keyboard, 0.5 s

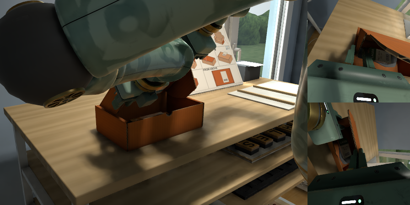R 26 112 695, -60 66 46, -41 -74 52, 3. L -73 211 656, -48 62 62, 78 -3 63, 22. Base. Camera 322, 0 31 95, 100 0 0

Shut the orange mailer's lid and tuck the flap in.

R> z2 L> d28 r20 s49 k7 l4
